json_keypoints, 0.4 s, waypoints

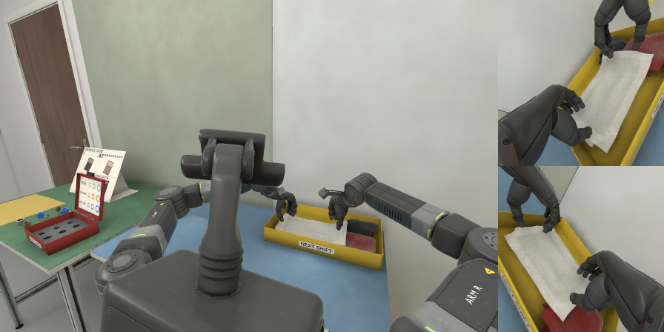R 669 -101 94, 11 6 -99, 88 45 13, 41, tips 15 19 125, 21 75 126, 4 75 126, -13 75 122, -28 76 110. L 670 83 77, 11 -6 -99, -87 47 -13, 41, tips 15 -19 124, 21 -74 126, 4 -75 125, -13 -76 122, -29 -74 110. Base. Camera -133 -176 523, 85 45 -27, 46 -89 -3
{"right": {"points": [655.6, -108.1, 213.0, 642.3, -114.5, 90.1, 696.2, -87.0, 97.9], "thumb": [15.0, 18.7, 124.7], "index": [20.6, 74.7, 126.4], "middle": [4.1, 74.7, 125.5], "ring": [-13.2, 74.6, 121.9], "little": [-27.8, 76.5, 109.9]}, "left": {"points": [656.3, 89.9, 195.6, 643.0, 97.0, 72.7, 696.0, 68.5, 80.3], "thumb": [15.2, -18.9, 124.2], "index": [20.7, -74.1, 125.8], "middle": [4.0, -74.9, 125.3], "ring": [-12.9, -75.8, 121.8], "little": [-28.5, -74.3, 110.2]}, "base": [0.0, 0.0, 0.000]}

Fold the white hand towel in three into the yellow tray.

{"right": {"points": [652.2, -107.8, 213.5, 635.6, -115.5, 90.7, 692.3, -86.7, 97.9], "thumb": [15.0, 17.4, 124.5], "index": [20.7, 76.7, 125.3], "middle": [4.1, 75.5, 125.5], "ring": [-12.4, 76.9, 121.4], "little": [-27.3, 79.3, 109.6]}, "left": {"points": [651.4, 89.7, 195.6, 635.0, 98.3, 72.7, 691.6, 67.9, 80.0], "thumb": [15.2, -17.4, 124.1], "index": [20.8, -76.4, 125.4], "middle": [4.0, -76.1, 125.3], "ring": [-13.1, -76.8, 121.6], "little": [-27.3, -77.5, 109.6]}}
